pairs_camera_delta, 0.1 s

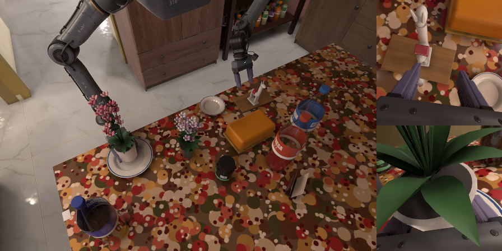R -267 129 1014, 60 76 -24, -78 51 -36, 85. L 294 -223 1161, 26 86 43, -87 41 -28, 66. Base. Camera 942, -1 -59 -81

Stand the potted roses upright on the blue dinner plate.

R: position x=+1 y=+7 z=+6 rotation rx=+3.1 ry=-1.1 rz=+1.4 grip=-10 | L: position x=+0 y=+0 z=+0 | base forward=+0 left=+0 turn_left=+0.0
